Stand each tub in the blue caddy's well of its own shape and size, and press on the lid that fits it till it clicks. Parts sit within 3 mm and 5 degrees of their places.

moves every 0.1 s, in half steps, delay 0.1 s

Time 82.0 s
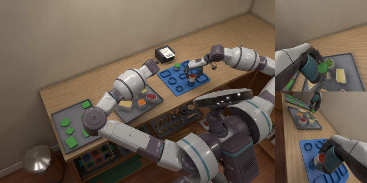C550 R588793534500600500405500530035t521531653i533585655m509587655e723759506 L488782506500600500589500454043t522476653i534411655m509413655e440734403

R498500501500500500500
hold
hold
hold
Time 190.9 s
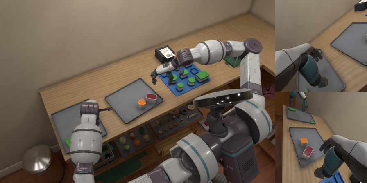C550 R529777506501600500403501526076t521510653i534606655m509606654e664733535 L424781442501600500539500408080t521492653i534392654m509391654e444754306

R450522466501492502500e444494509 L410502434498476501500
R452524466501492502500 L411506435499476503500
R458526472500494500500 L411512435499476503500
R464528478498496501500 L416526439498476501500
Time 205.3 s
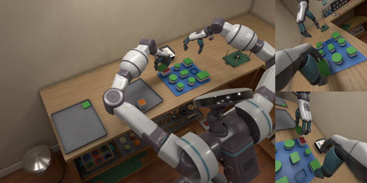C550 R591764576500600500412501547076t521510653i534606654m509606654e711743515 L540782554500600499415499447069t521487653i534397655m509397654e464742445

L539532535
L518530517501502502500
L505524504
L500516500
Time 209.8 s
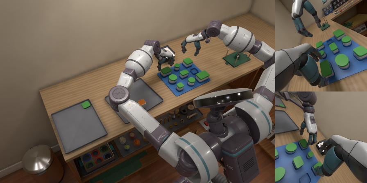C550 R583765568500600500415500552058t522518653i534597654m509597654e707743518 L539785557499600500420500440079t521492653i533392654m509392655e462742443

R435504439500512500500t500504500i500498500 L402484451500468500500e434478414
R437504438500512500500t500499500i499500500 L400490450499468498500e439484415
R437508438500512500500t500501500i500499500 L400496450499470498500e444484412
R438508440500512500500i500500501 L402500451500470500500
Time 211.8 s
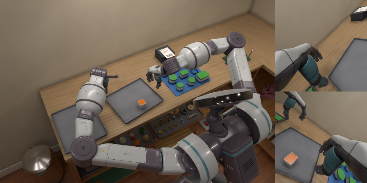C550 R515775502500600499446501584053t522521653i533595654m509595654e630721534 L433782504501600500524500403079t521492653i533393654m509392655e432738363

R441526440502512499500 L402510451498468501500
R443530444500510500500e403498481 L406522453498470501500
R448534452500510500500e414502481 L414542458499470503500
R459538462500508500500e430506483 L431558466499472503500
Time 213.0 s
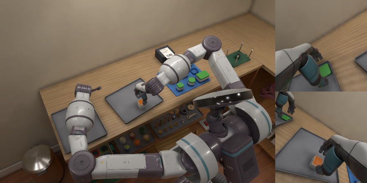C550 R497791485500600500456501590053t522521653i533595654m509595654e602724530 L404800489500600500556500417079t521492653i533393654m509392655e431746352

R500510500 L491502513501500502500
R499520498 L480502525502498503500e498492523
R499530498502500499500 L470502538505496504500
R500536500 L463500547508496505500
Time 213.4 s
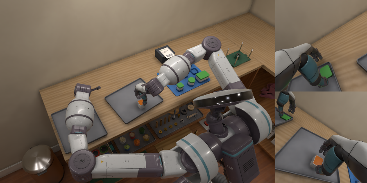C550 R497793485500600500456500590053t522521653i533595654m509595654e601726530 L401800493499600501557501418079t521492653i533393654m509392655e431745357

R500532500 L462504545510496508500
R500522500 L466504540513494509500
R502512499 L478504526513494509500
L490506514510496508500
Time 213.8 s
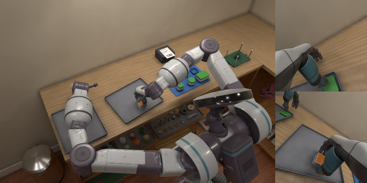C550 R497799485501600500456500590053t522521653i533595654m509595654e600729530 L393801502494600508560510421079t521492653i533393654m509392655e431746362

L496510505e500500500
L498514501
L502510499
L504508495
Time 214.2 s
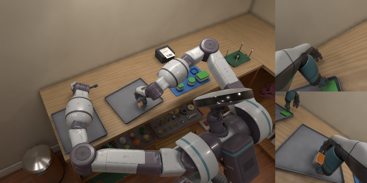C550 R497799485501600500456500590053t522521653i533595654m509595654e600729530 L392802503492599511561514422079t521492653i533393654m509392655e431747362

L505508492
L508508486
L510508482t500504500
L512508481
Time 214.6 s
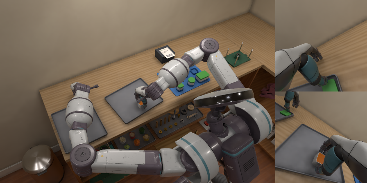C550 R497800485501600500456500590053t522521653i533595654m509595654e600729530 L394802502492599511561514422075t521487653i533393654m509392655e431747360

L512508481t500507500
R498500501 L510508482
L506508487t500508500
L505508492
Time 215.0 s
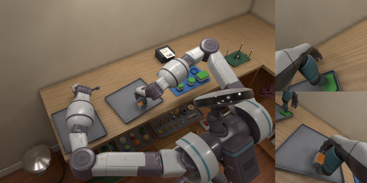C550 R497799485501600500456500590053t522521653i533595654m509595654e600729530 L396802498492599511561514422076t522489653i533393654m509392655e431747356

L503504493497500499500t500508500
L505500492495502496500
L513494483494504494500
L522490472491506494500t500500499
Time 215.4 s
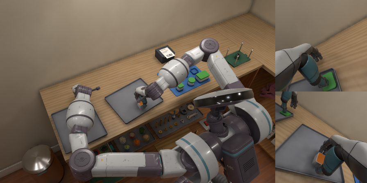C550 R497800485501600500456500590053t522521653i533595654m509595654e600729530 L397802497494599509560511421083t522496653i533393654m509392655e431747355

L530490462490506492500t500496500e501490476
L534494460491506494500e502490473
Re503496501 L531498459492504495500t500497500e501494468
L529500463494504494500
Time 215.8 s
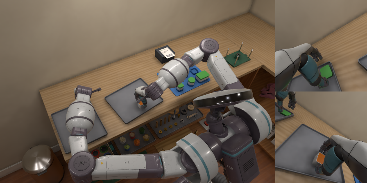C550 R497800485501600500456500590053t522521653i533595654m509595654e600730530 L403801489498600503557504418081t522494653i533393654m509392655e431746351

L522500472495502496500
L514502481
L509502492
L503502498499500498500
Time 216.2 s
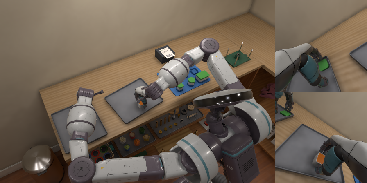C550 R497799485501600500456500590053t522521653i533595654m509595654e600729530 L408801483500600500556500417079t522492653i533393654m509392655e432746345

hold
hold
Rt500502500i500499500m500498500 L496486505t499498500i500502500m500502500
Rt500505500i500495500m500495500 L493476512t499494500i500505500m500505500
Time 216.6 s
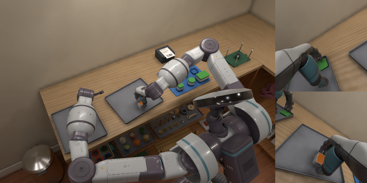C550 R497800485501600500456500590053t522521653i533595654m509594654e600729530 L408801483500600500556500417079t522492653i533393654m509392655e432746346

Rt500508500i500492500m500492500 L487482525i500505500m500505500
Rt500510500i500490500m500490500 L482496535t500495500i500505500m500505500
Rt500506500i500489500m500501500 L487510527t500496500i500505500m500505500
Rt500511498i500496499m500496498 L495516510t500496500i500505500m500505500
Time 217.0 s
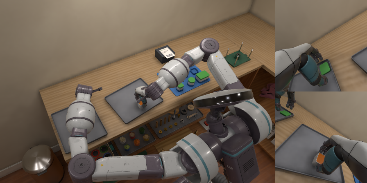C550 R497799485501600501456500590041t522526654i534588655m509588655e600728530 L405798488501600500556499417067t521486653i533399654m509398655e431745352

Rt502525494i499491497m499490496 Lt501500500i501500500m500501500
R502498499t503535489i498486495m499484494 L499502498t500496500i500502500m500502499
R500482500i498484496 L500500500500498500500t500499500i500501500m500501500
R498462501t503534489i498481495m499482494 Li500501500m500501500
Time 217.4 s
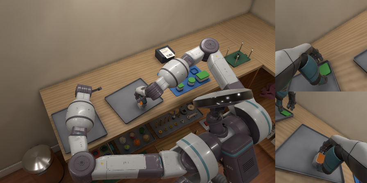C550 R497799485501600500456500590039t521529653i534588654m509588654e600729530 L405800488500600500556500417062t522484653i534401654m509401655e431746352

R501434502e514466496 Lt500496500i500502500m500503500
R509414506e525452494 L500500500t500499500i500501500m501500500
R532418525e554456503 Li500500501m500499500
R560438545e585472515 Li500499500m500499500
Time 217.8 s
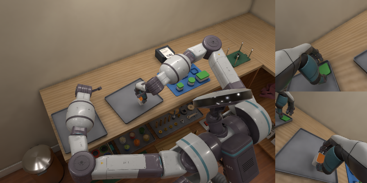C550 R499784486501600501456500590038t522529653i533588654m508588654e607720530 L405800489500600500557499418057t522480653i534403655m509403654e431745352

R579462561500498500500e607494522
R585480567e618510525
R586492568e622514520
R585498567e623516514
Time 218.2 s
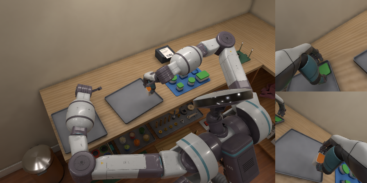C550 R515777499500600501455499589038t522529653i533588654m508588654e631720534 L405800489500600500557499418058t521481653i534403655m509403654e431746352

R585498567500498500500e619518505
R585500567e621524501
R588500567499500498500e618530496
R588500567499500498500e616528488 Le497494499
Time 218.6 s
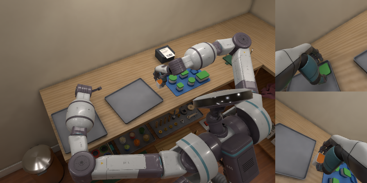C550 R534777514500600501454499589038t522529653i533588654m508588654e657726535 L405800489500600500557500418058t521481653i534403655m509403654e431746352

R586500568e614528482
R586498568e613528476
R587500566500498500500e611530470
R585500567e606532466
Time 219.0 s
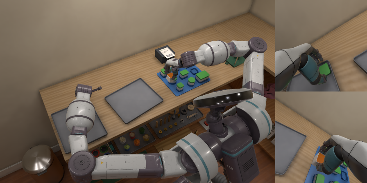C550 R550777527500600500454500589038t522529653i533588654m508588654e675730531 L405800489500600500557500418058t521481653i534402655m509403654e431745352

R586498568e597532462
R586500568e593534460
R585498567e585532458
R585500567500498500500e578528455
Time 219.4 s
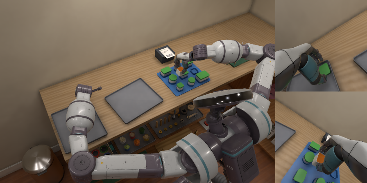C550 R571777543500600500453500588038t522529653i533588654m508588654e701739521 L405800489500600500557500418058t521481653i534402655m509403654e431745352

R587504566e574526453
R585510567
R581522564
R575534559
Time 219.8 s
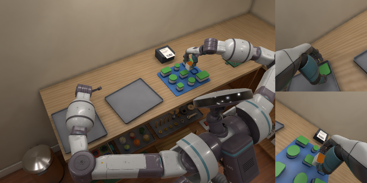C550 R589779558500600500452500588038t522529653i533588654m508588654e716746511 L405800489500600500557500418058t521481653i534402655m509403654e431745352

R552546540
R528552522
R510544508502498499500
R503530501
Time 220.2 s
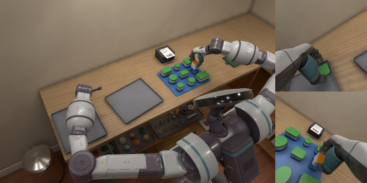C550 R599789566500600500452501587038t522529653i533588654m508588654e722750507 L405800489500600500557499418058t521481653i534402655m509403654e431745352

R501516497500500500500
hold
hold
hold
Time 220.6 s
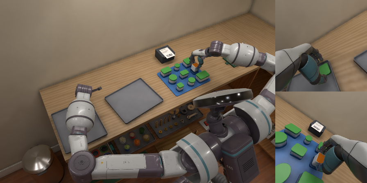C550 R599791565500600500451500587038t522529653i533588654m508588654e722751506 L405800489500600500557499418058t521481653i534402655m509403654e431745352

R499508503 L490500511501500502500
R499520503 L478502526505498504500
R499526503 L468502539509496506500
R498526501 L464502544510496508500
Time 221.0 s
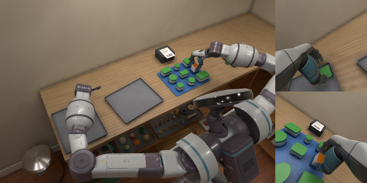C550 R599795566501600500451500587038t522529653i533588654m508588654e722751507 L400800494498600503558504419058t521481653i534402655m509403654e431745355

R500522500 L466502540513496509500
R500520500 L473502532515494512500e499502510
Re501496502 L484504520514494510500
L494506509510496508500
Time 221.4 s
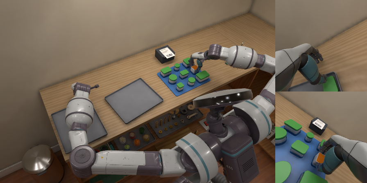C550 R599799566500600500451500587038t521529653i533588654m508588654e722752506 L395801501491599511560514422058t521481653i534402655m509403654e431746359

R500500500 L497510502506498506500
L497518499
L500512500
Rm500483495 L502508496
